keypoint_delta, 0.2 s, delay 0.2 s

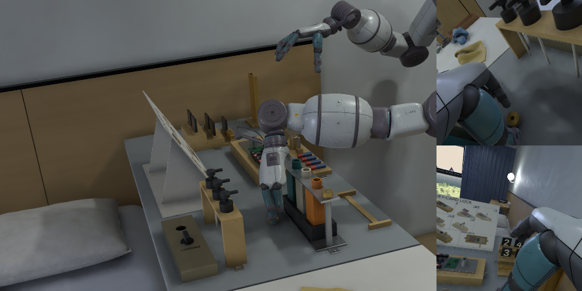R 240 464 1957, -39 84 -38, -92 -40 4, 119, tips 21 -14 152, 30 130 154, 6 130 154. L 72 704 1310, 0 100 0, 4 0 100, 25, tips 21 -26 153, 22 -90 154, 8 -54 92. Camera 737, -4 36 93, 99 10 0

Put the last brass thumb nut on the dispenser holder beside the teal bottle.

Rt500500500i500500500m500500500 L500511500500500495500500504t500500500i500500500m500500500
